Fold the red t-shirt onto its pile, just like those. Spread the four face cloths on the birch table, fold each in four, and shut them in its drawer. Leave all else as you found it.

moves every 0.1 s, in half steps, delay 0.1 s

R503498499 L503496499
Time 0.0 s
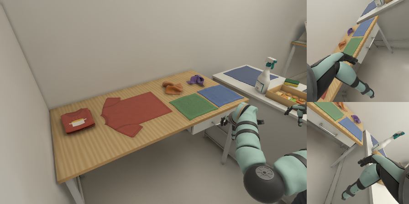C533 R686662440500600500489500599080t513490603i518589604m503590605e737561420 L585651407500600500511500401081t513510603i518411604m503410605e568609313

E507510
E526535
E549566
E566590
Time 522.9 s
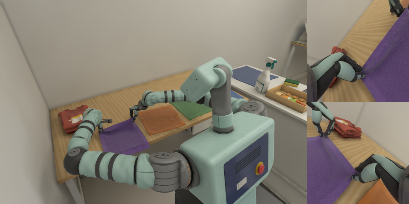C533 R461676466480595477424500565000t512532605i518541605m504541605e563633460 L416676443500600499533499406000t513469605i518458606m505458604e431625347

R491504520506500498500 L493504516
R490504523506500498500 L494504515
R490504523505500496500 L494504515
R492506519505500496500 L494506515
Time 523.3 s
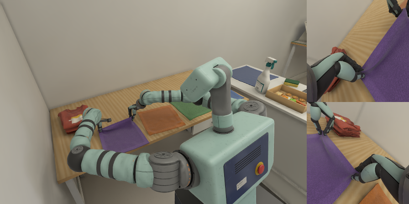C533 R458678472483596480424500565000t512532605i518541605m504541605e558633457 L414678446500600500533500406000t513469605i518458606m505458604e432627351

R493506516 L494506512
R494506512504502499500 L498506510
R498504510506502498500 L501504507
R501500504503500497500 L500502503
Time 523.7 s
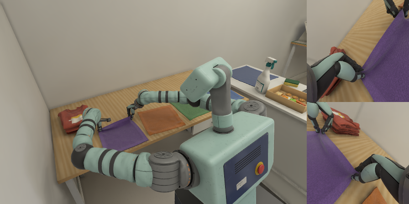C533 R456680476485597483424500565000t512532605i518541605m504541605e553633453 L412680450500600500533500406000t513469605i518458606m505458604e434629355

hold
hold
L504496499
Rt505535480i496477487 Lt504465481i496524486
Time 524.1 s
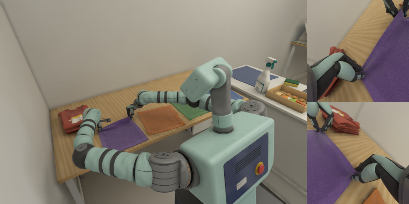C533 R455680477486598484424500565000t512532605i518541605m504541605e552633452 L412681450500600500533500406000t513469605i518458606m505458604e434629356

R504496499t503524488i498487493m500496496 L503494500t503476488i498515492m499502498
R503496500t501501497i499506499m500512500 Lt500498497i499495499m498489501
R501494502t500484500i500521500m500520501 L503494500t500514499i500482500m499484501
Rt501480500i500521500m500523500 L501494502t500518500i500479500m499485501
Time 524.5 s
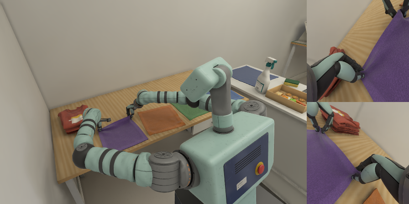C533 R455680477486598484424500565000t512533604i518545605m503546605e552633452 L412680450500600500533500406003t512469604i518455605m504452604e434629356

R504494502t501480500i500520499 Lt500519501i500480499m499486501
Rt500491500i500508500m500507500 L503494500t500509501i500491500m499492501
Rt500498500i500502500m500501500 Lt500502500i500498500
Lm500499500
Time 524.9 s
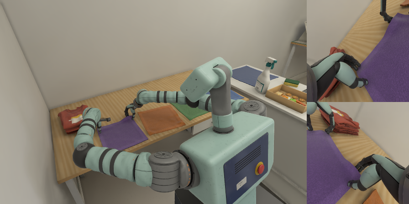C533 R455680478486598484424500565039t513514604i518565605m503565605e551632452 L412680451500600500533500406039t513487605i518435605m503437605e434629356

hold
Rt500501500 Lt500499500i500501500
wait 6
R506488495502502499500 L504488499
R506478495503504497500 L504480499
R506472495504506499500 L506474498
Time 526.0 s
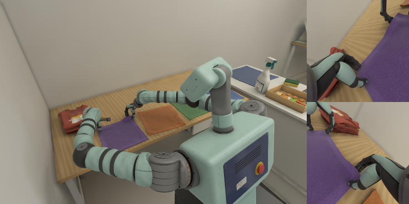C533 R455679478487598485425500566036t513515604i518564605m503564605e552632452 L412679451500600500533500406036t513485604i518436605m503437605e434629356

R506470495503506497500 L506470498
R505470493503506497500 L506470498
R505472493505506496500 L506470498
R506474495505506496500 L507472499
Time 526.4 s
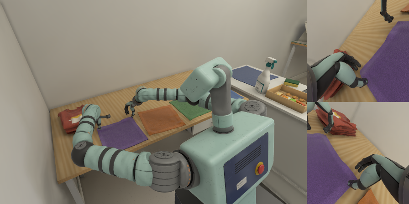C533 R455674477488598488428499569036t513515604i518564605m503564605e552629453 L412674451500600500533500406036t513485604i518436605m503436605e434626356

R505476496503504497500e492482493 L506478501e502488509
L504486499
R506492498
hold
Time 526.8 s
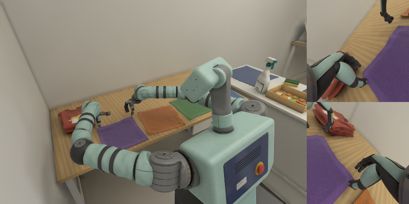C533 R455670477490599491430499571036t513515604i518564605m503564605e551625452 L413670451500600500533500406036t513485604i518436605m503436605e434624356

hold
hold
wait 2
R504496499500502500500
hold
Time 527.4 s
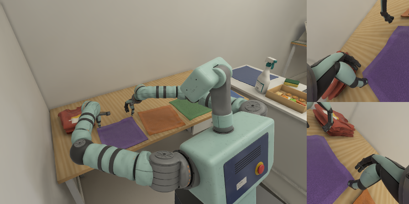C533 R456670477490599491430499571036t513515604i518564605m503564605e551625453 L413670451500600500533500406036t513485604i518436605m503436605e434624356

hold
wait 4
R503504497498504501500 L498504501502496499500t500499500i500501500
R500514497498510504500t500505500i500497500m500499500 L495512504502492499500t500495500i500504500m500502500
R500520497498512504500t500501500i500499500 L497518505503490500500t500499500i500501500m500501500
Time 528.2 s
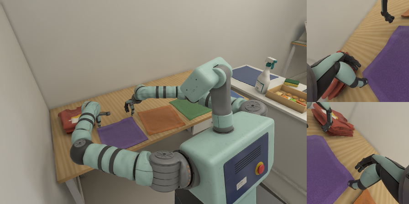C533 R456670476489599490431500573036t513515604i518564605m503564605e551625452 L412671451500600500534500406036t513485604i518436605m503436605e434624356

R502522496498510504500t500506499i500496500m500498500 L497522505503492500500
R502524496500508503500t500499500i500501500m500499500 L498524501501496502500
R503524497i500501500 L500524500
R504522499 L502520499500498500500
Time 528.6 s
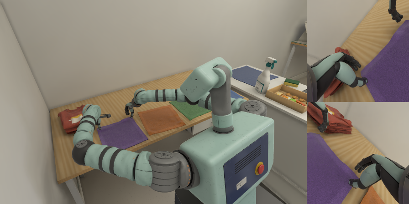C533 R455676476486598490437499578030t513519604i518561605m503562605e550628451 L411676452500600502540502408033t513484604i518438605m503438605e434627357

R504516499 L502514499
R504508499t500499500 L503508497
hold
R505496496
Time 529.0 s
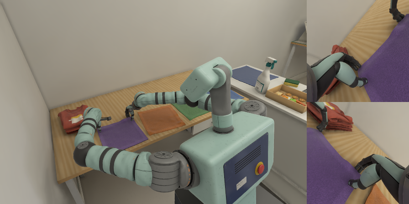C533 R455681476486599490437499578033t513517604i518563605m503562605e550631450 L411680452500600502540502408034t513484604i518438605m503438605e435629357

hold
hold
R504500499 L504498499
R504502499 L504500499
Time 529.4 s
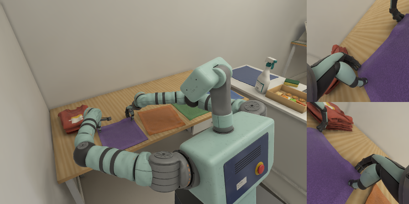C533 R455681476486599490437499578034t513516604i518563605m503562605e550631450 L411681452500600502540502408034t513484604i518438605m503438605e435629357

R503502497 L503500500
R503502497 L502500499
R505500496 L503502497
R505500496 L503502497
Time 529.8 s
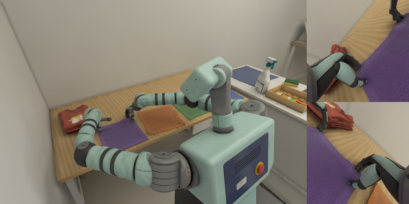C533 R454682476486599490437499578034t513516604i518563605m503562605e549631450 L411682452500600502540501408034t513484604i518438605m503438605e435629357

R503502497m500501500 L503502500
R503502497 L503502500
hold
hold
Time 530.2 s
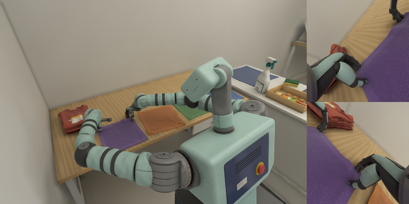C533 R454682476486599490437499578033t513517604i518563605m503563605e549632450 L411682452500600502540502409034t512484604i518438605m503438605e435630358

Rt500502500i500498500m500498501 Lt500498500i500503500m500503500
R503502497t500504500i500496500m500496501 Lt500496500i500505500m500505500
Ri500496500 L502502499i500505500
Rt500504500i500496500m500495500 Lt500495500i500505500m500505500
Rt500504500i500496500m500495500 Li500505500m500505500
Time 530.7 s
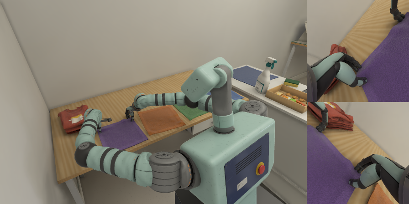C533 R454682476486599491437498578028t513519604i518559605m503560605e549632450 L411682452500600502540502409028t512482604i518442605m503442605e435630358

R503502500t500504500i500496500m500495500 L503502500t500495500i500506500m500505500
Rt500504500i500496500m500496500 Lt500495500i500506500m500505500
Rt500504500i500496500m500496500 Lt500495500i500506500m500505500
Rt500504500i500495500m500496500 Lt500495500i500506500m500505500
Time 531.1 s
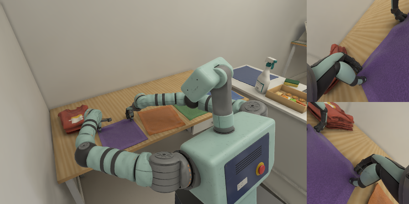C533 R454682476486598490437498578019t513523604i518554605m504554605e549632449 L411682452500600502540502409017t512478605i518448606m503448605e435630358

R504504499t500504500i500495500m500496501 Lt500494500i500506500m500505500
Rt499505500i500495500m500496501 L502502499t501494500i500507500m500505500
Rt499505500i500495500m500496501 Lt501494499i500507499m500505500
Rt499505500i500495500m500496500 Lt500493499i500508498m500505500
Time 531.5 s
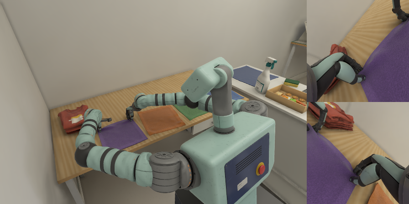C533 R455682476486598490437498578011t513526605i518550605m504550605e549632449 L411682452500600502540502409008t512474605i518454606m503453605e435630358

R502502499t499505500i500495500m500496500 Lt500494500i500507498m500505500
Rt500506500i500494500m500496501 Lt500496500m500505500
Rt500507499i500494499m500496500 Lt500499500m500505500
R504504499t500503499i500493498m500495500 Lt501489497i499506498m500503498
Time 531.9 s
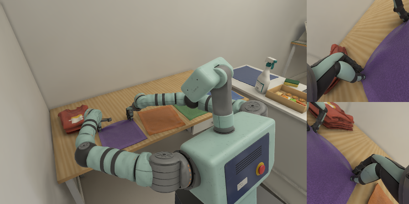C533 R454682476486598490437499578005t513529606i518546606m504546605e549632449 L411682452500600502540502409002t512472605i519458606m503458606e435630358

Ri500493498m500495500 Lt502476491i497514494m501507496
Rt500506499i499497499m500499500 Lt504464482i496522488m501511493
Rt501519494i498490496m500496498 Lt505462480i496523487m501512493
Rt503532486i497482491m500492495
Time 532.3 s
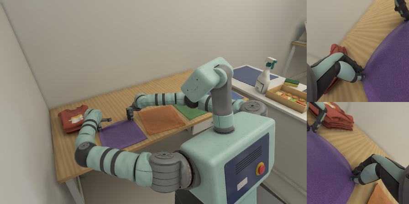C533 R454682476486599490437498578003t513527606i518543606m504544606e549632449 L411682452500600502540502409000t513471605i519459605m504460605e435630358

Rt505540479i497476487m501489494
R503502500m501490494 Li496523486
hold
R503504500
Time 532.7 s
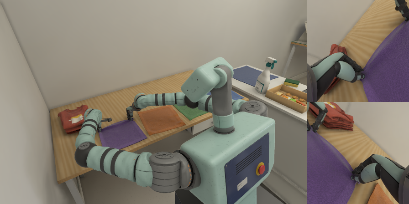C533 R454682476486598490437499578000t513531605i518542605m502542604e549632449 L411682452500600502540502409000t512470605i518458605m504460605e435630358

Ri497476486m503490495 Li496524486
hold
hold
L503504500
hold
hold
hold
L502502499
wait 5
R504492499503502503500 L502494499503500503500
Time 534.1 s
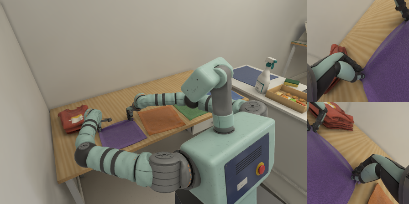C533 R454682476486598490437499578000t513532605i518542606m501542604e549632449 L411682452500600502540502409000t512470605i518458605m504460605e435630358

R506482498507502505500 L503482497507502505500
R506474495509502505500 L505474496508502504500
R508468491509502505500 L507468492509500505500
R510466490509502505500 L508464488509500505500
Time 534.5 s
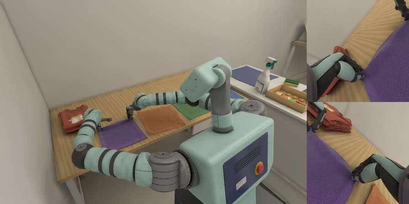C533 R455679476483598496439493579000t513532605i518542606m501542605e551631452 L411679452497600506540507408000t512470605i518458605m504460605e434629355

R511466488509502505500 L510466487509500505500
R513466484511504507500 L511466486512500506500
R513466481512504506500 L511466481512500506500
R515466475512504506500 L513466474512498506500
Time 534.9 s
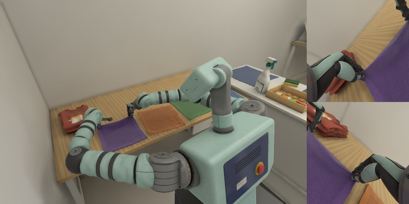C533 R456672473478597504441483579000t513532605i518542606m501542605e555628456 L412672449493599515539517410000t512469605i518458605m503460605e432626348

R520468471512504506500 L517466471512498506500
R520474468514504504500e507488505 L518474468511498504500m501512493
R521480465514504504500 L518480468512498506500
R523484461514504504500 L519484464512498506500
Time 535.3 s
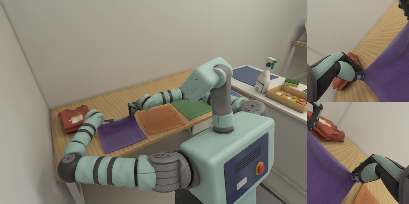C533 R460665467474595515444473578000t513532605i518542606m501542605e558625458 L415666443488596524540527412000t512469605i518458605m504460605e430624339

R524488460513506503500t505536479 L521488460512498506500
R526490459513506503500i497476486 L523490458512498506500
R526492459513506503500 L523492458511500504500
R524498460513506503500e492504493 L521498460511500504500
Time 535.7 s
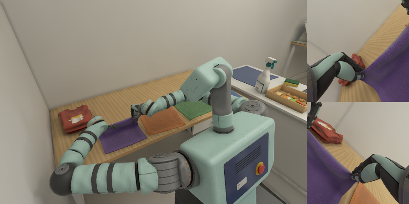C533 R465663458472593526448463577000t513532605i518542606m501542605e558625458 L419663434484593533540537416000t512469605i518458605m504460605e430623327

R523504461513504503500e489506493 L521504462509498505500
R523510461510504502500e490516490 L519510464509498505500
R522516464508506501500e488522489 L518514465508498504500
R522516467508506501500 L519516466508498504500
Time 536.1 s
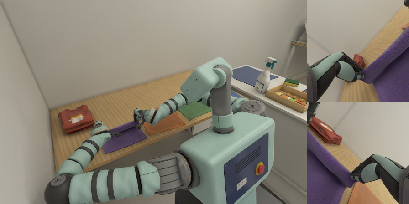C533 R469665450471589535452455576000t513533605i518542605m501542605e557627457 L423665426480589540539545420000t512469605i518458605m504460605e431623318

R519518469507504502500 L517518471507500502500
R515518475507504502500 L514518476504500502500
R515520477507504499500 L512520477503500503500
R514522479504504499500 L512520480504500502500e503506487
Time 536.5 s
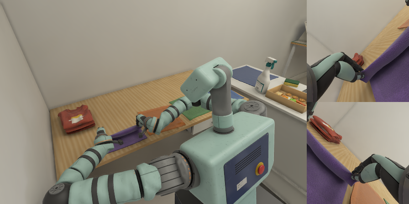C533 R473669444471587541455450574000t513533605i518542605m501542605e555633455 L426670420478587544539549422000t512469605i518458605m504459605e432624312

R512520483504504499500 L509520482504500502500
R510518487 L509518485
R508516488502502499500 L507516489501500502500
R507508492502502499500 L505508493
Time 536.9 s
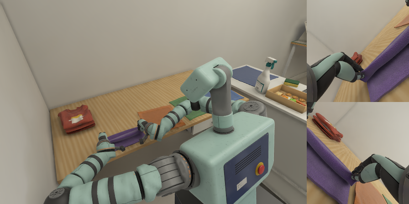C533 R475675440473586544456449574000t513533605i518542605m501542605e553639452 L428675417477586546538551423000t512469605i518458605m504459605e433626309

hold
R503498500
hold
hold
R503502500499500498500 L501500502497500500500
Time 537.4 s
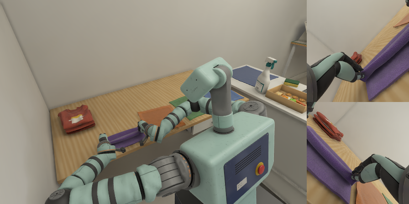C533 R475675440474586544457449574000t513533605i518542605m501542605e553639451 L428675416477586546538552423000t512469605i518458605m504459605e433626309

R503506503496500498500 L501504502496500498500
R503506503496500498500e498492501 L501506502496500498500
R503506503 L501506502496498498500
R504502502499500498500 L503502500
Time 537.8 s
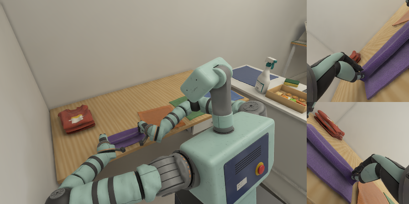C533 R475677440475587542456451575000t513533605i518542605m501542605e553639451 L428677417478587544539549422000t512469605i518458605m504459605e433627310

L503498500500500500500
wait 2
Rt504535480i497476487 Lm501511493
R502496499t502524488i498486493m502496497 L502494499t503476489i498514493m500503497
Rt500500498i500508501m502511500 Lt501499498i499492501m500489500
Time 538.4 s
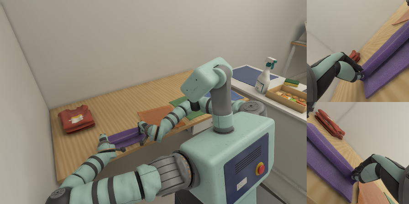C533 R475678441476587542455451575000t513533605i518542605m501542605e553639452 L428678417478588543539548422000t512469605i518458605m503459605e433627310

R504494499t499483500i500520500m501520501 Lt501515500i500481501m500479501
Rt500479500i499520500m501517500 L503494497t501519500i500478499m501481500
R503494500i499519498m501515500 Lt501519500i500481498m501484499
Rt500491500i500509499m501507500 L503494500t500509500i500491499m500492499
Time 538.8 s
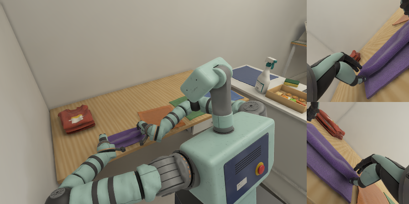C533 R475677441476587542455452575028t513518605i518560606m503560605e553639452 L428677417478588543539548422028t513481605i518440606m504440606e433627310

R502494499i500503499 L503494500t500502500i500498500m500496500
Rt500501500i500499500
Rt500501500
hold
Lm500501500
